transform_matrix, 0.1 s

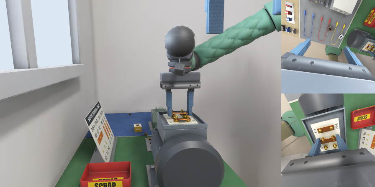R 681 -39 227, 0 0 -100, 100 -7 0, 49. L 734 350 432, 0 0 -100, 0 -100 0, 110. Base. Camera 861 558 389, -10 -98 -16, -99 11 -3
right matrix: 0.066 0.998 0.001 0.681 0.998 -0.066 -0.002 -0.039 -0.002 0.001 -1.000 0.227; gripper: 0.049
left matrix: 1.000 0.000 -0.002 0.734 0.000 -1.000 -0.001 0.350 -0.002 0.001 -1.000 0.432; gripper: 0.110
base: 0.000 0.000 0.000

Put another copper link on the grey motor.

right matrix: 0.066 0.998 0.001 0.682 0.998 -0.066 -0.001 -0.039 -0.001 0.001 -1.000 0.222; gripper: 0.041
left matrix: 1.000 0.000 -0.001 0.734 0.000 -1.000 0.000 0.350 -0.001 0.000 -1.000 0.432
